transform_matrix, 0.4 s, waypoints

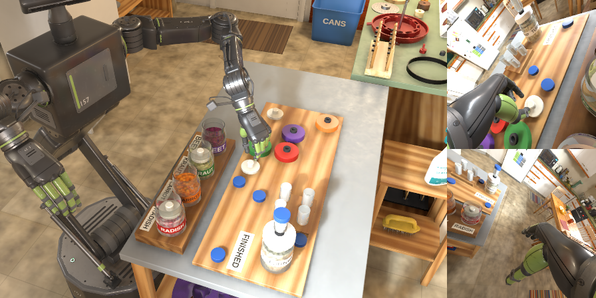R 359 -351 281, 0 0 -100, 100 0 0, 96, tips 15 -12 123, 21 106 124, 4 106 125, -13 107 122, -28 104 102. L 539 184 76, 1 0 -100, -94 35 -1, 13, tips 15 -27 124, 15 -67 125, 7 -44 74, -10 -40 66, -22 -39 60. Base. Camera 1018 -668 991, -42 61 -68, 83 56 0
right matrix: 0.000 1.000 -0.002 0.359 1.000 0.000 0.002 -0.351 0.002 -0.002 -1.000 0.281; gripper: 0.096; thumb: 0.015 -0.012 0.123; index: 0.021 0.106 0.124; middle: 0.004 0.106 0.125; ring: -0.013 0.107 0.122; little: -0.028 0.104 0.102
left matrix: -0.349 -0.937 0.006 0.539 -0.937 0.349 -0.004 0.184 0.002 -0.007 -1.000 0.076; gripper: 0.013; thumb: 0.015 -0.027 0.124; index: 0.015 -0.067 0.125; middle: 0.007 -0.044 0.074; ring: -0.010 -0.040 0.066; little: -0.022 -0.039 0.060
base: 0.000 0.000 0.000

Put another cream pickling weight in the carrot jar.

right matrix: 0.000 1.000 -0.003 0.359 1.000 0.000 0.002 -0.352 0.002 -0.003 -1.000 0.281
left matrix: -0.349 -0.937 0.005 0.539 -0.937 0.349 -0.004 0.182 0.002 -0.006 -1.000 0.042; gripper: 0.017; thumb: 0.015 -0.024 0.124; index: 0.015 -0.070 0.125; little: -0.021 -0.039 0.060
